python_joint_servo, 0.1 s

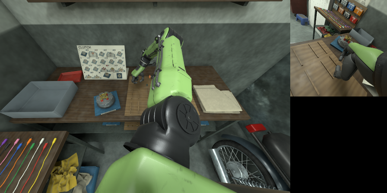R joints -58 105 58 67 66, 354 -557 119, -9 10 -99, 62 78 2, 9, tips 18 29 106, 18 64 108, 6 44 74, -10 40 66. Torso joints 760. Base. Head -66 52. Camera 79 -70 659, 25 -56 -79, -91 -41 0
arm.servo_j([-1.019, 1.839, 1.011, 1.166, 1.147])
arm.gripper.move(0.009)
arm.move_thumb(0.018, 0.029, 0.106)
arm.move_index(0.018, 0.064, 0.108)
arm.move_middle(0.006, 0.044, 0.074)
arm.move_ring(-0.010, 0.040, 0.066)
torso.move(0.760)
base.move(0.000, 0.000, 0.000)
head.move(-1.153, 0.909)

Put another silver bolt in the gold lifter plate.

arm.servo_j([-1.020, 1.842, 1.013, 1.163, 1.149])
arm.gripper.move(0.010)
arm.move_thumb(0.018, 0.029, 0.107)
base.move(-0.003, 0.000, -0.066)
